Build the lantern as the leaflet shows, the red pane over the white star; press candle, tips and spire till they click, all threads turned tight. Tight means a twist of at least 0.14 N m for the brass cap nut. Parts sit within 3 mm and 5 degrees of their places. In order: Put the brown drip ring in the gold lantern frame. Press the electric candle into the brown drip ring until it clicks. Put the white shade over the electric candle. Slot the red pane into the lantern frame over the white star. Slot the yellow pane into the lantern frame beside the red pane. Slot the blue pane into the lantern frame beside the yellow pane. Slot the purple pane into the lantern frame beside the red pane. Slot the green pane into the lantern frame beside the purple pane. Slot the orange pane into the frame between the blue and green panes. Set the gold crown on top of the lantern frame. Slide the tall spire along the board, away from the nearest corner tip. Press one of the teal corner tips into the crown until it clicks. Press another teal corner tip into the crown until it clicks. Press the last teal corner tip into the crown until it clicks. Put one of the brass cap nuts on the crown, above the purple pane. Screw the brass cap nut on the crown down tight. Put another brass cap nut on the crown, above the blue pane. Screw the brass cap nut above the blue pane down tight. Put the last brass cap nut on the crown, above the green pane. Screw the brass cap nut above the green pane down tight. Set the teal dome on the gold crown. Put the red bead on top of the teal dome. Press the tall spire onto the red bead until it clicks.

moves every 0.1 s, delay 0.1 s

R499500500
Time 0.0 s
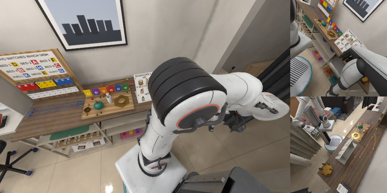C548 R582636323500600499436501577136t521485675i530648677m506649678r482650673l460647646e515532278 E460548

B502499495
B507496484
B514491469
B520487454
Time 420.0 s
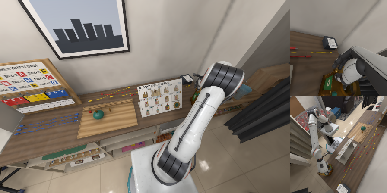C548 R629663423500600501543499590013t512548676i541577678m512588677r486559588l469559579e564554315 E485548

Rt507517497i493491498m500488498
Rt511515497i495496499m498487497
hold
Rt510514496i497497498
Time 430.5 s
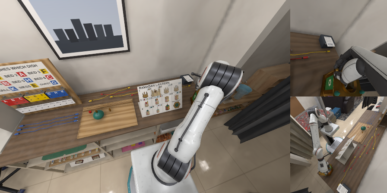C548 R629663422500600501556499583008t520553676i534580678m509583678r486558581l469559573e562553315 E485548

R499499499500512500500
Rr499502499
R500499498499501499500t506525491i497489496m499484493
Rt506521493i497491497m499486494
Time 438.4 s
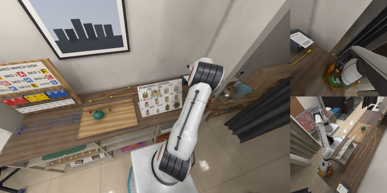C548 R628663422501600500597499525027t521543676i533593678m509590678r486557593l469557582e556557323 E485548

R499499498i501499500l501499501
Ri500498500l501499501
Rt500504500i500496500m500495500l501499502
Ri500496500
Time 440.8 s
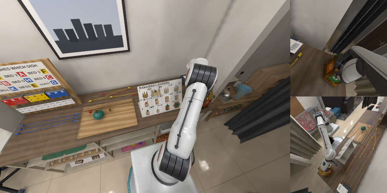C548 R628663422501600500600499497006t518553675i534583678m509580678r486560580l469559572e555562328 E485548

hold
hold
R499500498500509501500
R499500499500517501500t509529488m499484492
R499501499500519500500
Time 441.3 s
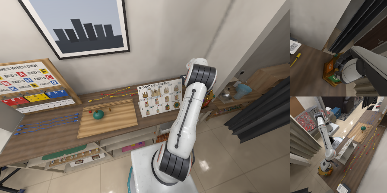C548 R628663422501600500600499491006t518554675i534583678m509580678r486561580l469560572e555563330 E485548

R499501499500518500500t511529489
R499501499500512501500
Rt514529489
hold
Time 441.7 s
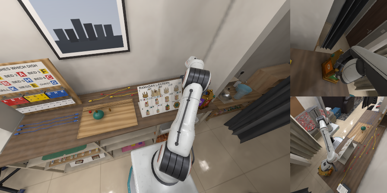C548 R628663422502600500595498469006t515554675i534582677m509581678r486561580l469560572e556570335 E485548

R498501498
R498501498500502501500t516529488m498482491
R499501498500509501500
R499501499500515500500
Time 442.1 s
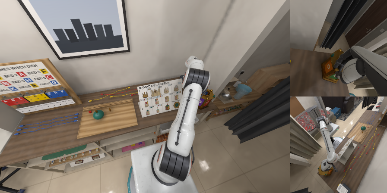C548 R628663422501600499594499466005t516554675i535582678m508579677r486561580l469560572e556571336 E485548

R500500499500512500500t516529488i496485494m500485492
hold
hold
Rt517528488i495485494m499483491
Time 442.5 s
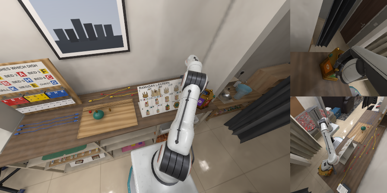C548 R628663422501600499589499455005t517555675i535582677m509580678r486561580l469560572e557577339 E485548

Rt513522492i496489496m499487494
Rt505507498i499496499m500495498
R500499498t500499500i500501500m500501500
Rt500499500m500501500
R500499499t501499500i500502500m500502500
Rt501499500i500502500m500503500
R499497499t501498500i500502500m500503500
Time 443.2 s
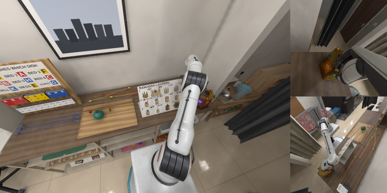C548 R628663422501600499589499454010t516552675i536584678m509582678r486561580l469560572e558577339 E485548

R498486498t503491500i500509500m500510500r500500504l501498504
R494473496t504490501i498509500m500512500r500499506l500498504
R480468488500497500500i498505500m500507500r501495507l501497508
R464470480500494500500t502497501i499500500m500501500r500498507l500499505
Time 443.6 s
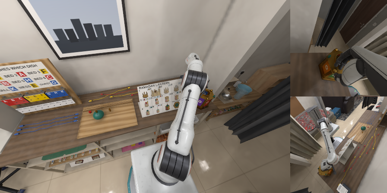C548 R627657421501600499589499454027t519544676i535592678m509592678r486560583l469558575e557574338 E485548

R454469475500493500500m500498500r500499507l500501504
R451470473500493500500l501500502
R449475473499493500500r500500503l501500502
R445478473499492500500
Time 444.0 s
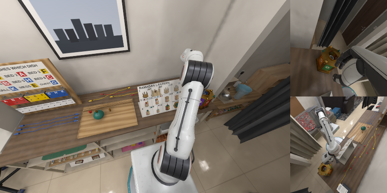C548 R609645412501600501593499463030t521541677i534592678m509593678r486557592l469557581e546554324 E485548

R443483474499492500500r500500501l500499502
R441489475498492501500
R441495477498492501500
R440500479499493501500l501500501
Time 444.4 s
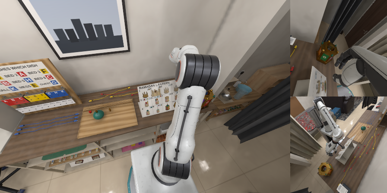C548 R585638402502600501597498475030t521541677i534592678m509592678r486557594l469556584e535542307 E485548

R440503480499493501500
R439504480498492501500
R440504480499492501500
R441504481499493501500
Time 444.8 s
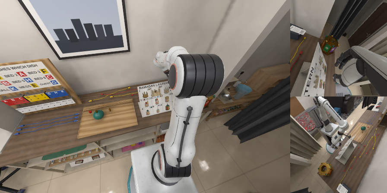C548 R558638393503600501599497487030t521541677i534592678m509592678r486557594l470556584e528537296 E485548

R440505481499493501500
R439505480499492501500
R440505480499492501500
R439504481499492502500
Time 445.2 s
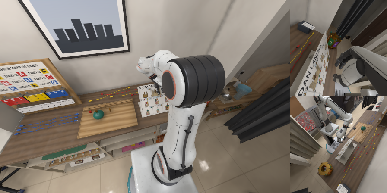C548 R532641385504600501600496498030t521541677i534592678m509592678r486557594l470556584e523535289 E485548

R439505482499492502500
R440505483499493501500
R439506485499493501500
R438507487499492502500
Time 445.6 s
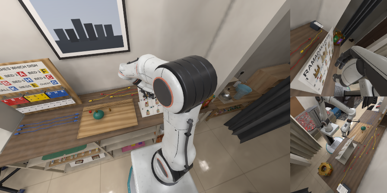C548 R505643377504600502599495510030t521541677i534592678m509592678r486557594l470556584e518535288 E485548

R438508488499492502500
R438508489499492502500
R437509491499492501500
R436509493499492501500
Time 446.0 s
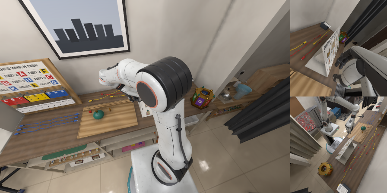C548 R479646372504600502598496521030t521541677i534592678m509592678r486557594l470556584e508538291 E485548

R437510495499492502500
R437511496500491502500
R438511497500491502500
R438511498500492502500
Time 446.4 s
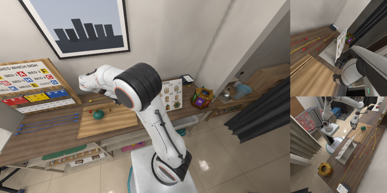C548 R451650369505600501594495533030t521541677i534592678m509592678r486557594l470556584e493545295 E485548

R438512500500492502500
R438513501500492502500
R438513501500492502500
R437513501500492502500
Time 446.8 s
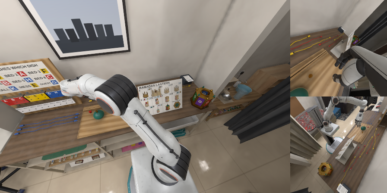C548 R424655369505600502590495543030t521541677i534592678m509592678r486557594l470556584e477557299 E485548

R441512501500492502500
R444512500500492502500
R459515500500494502500
R476520501501496502500
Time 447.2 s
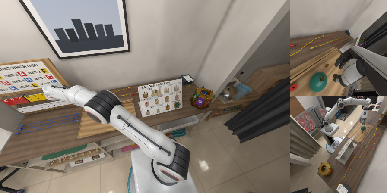C548 R398661369505600501585495553030t521541677i534592678m509592678r486557594l470556584e461576301 E485548

R490517501501498502500
R497507500
hold
hold
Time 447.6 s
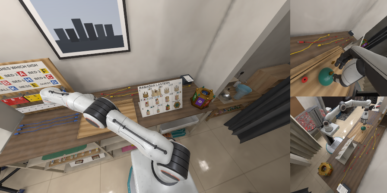C548 R392667369504600502583495556030t521541677i534592678m509592678r486557594l470556584e457584302 E485548

hold
hold
R501499500
R502499501
hold
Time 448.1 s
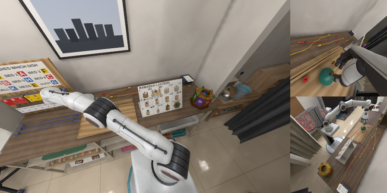C548 R391667369503600502583496556030t521541677i534592678m509592678r486557594l470556584e457584302 E485548

R502499499
hold
hold
R502508500
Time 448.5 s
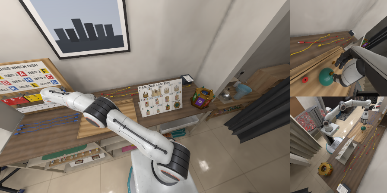C548 R392667369503600502583496556030t521541677i534592678m509592678r486557594l470556584e457584302 E485548

R503518501
R503523501
R502520499t500503500i499498500m500497500
R502518498t500505500i499496500m500495500
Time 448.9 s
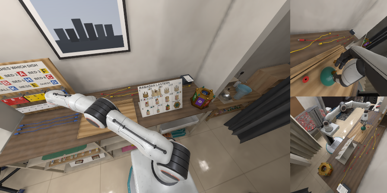C548 R392675370504600502583496556030t521541677i534592678m509592678r486557594l470556584e456586302 E485548

R502516499m500495500
R501509500t500504500i500496500m500495500
Rt500504500i500496500m500495500
Rt500504500i500496500m500495500
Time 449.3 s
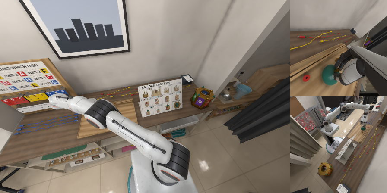C548 R392681370504600502583496556017t521547677i533586678m509585678r486557594l470556584e455588303 E485548

Rt500501500i500496500m500495500
Rt500499500i500496500m500495500
Ri500496500m500495500
Ri500496500m500494500
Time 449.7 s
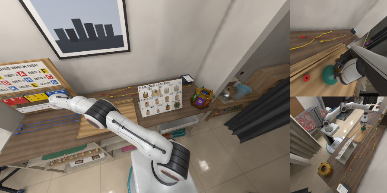C548 R392681370503600502583496556012t521547677i533582678m509580678r486557594l470556584e455588303 E485548

Ri500495500m500494499
Ri500495500
Rt500506499i500499500m500497499
Rt501514497i499497498m500496498r500500497l500500498
